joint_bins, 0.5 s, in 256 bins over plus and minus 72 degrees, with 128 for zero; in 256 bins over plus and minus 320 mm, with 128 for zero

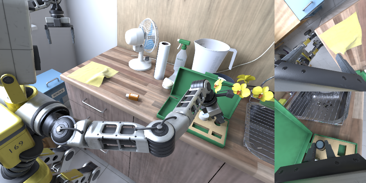R joints 125 70 -122 68 -116 74 62, 499 -663 56, 30 -59 -75, -89 -46 0, 29. L joints 148 36 -127 75 -33 108 -101, 403 223 211, -19 -18 -97, 71 -71 0, 110. Torso joints 269. Base. Camera -138 -557 573, 69 36 -62, 51 -86 7

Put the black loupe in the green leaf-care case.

126 129 128 129 127 126 130 2 128 128 128 128 128 128 128 255 128 128 128 128
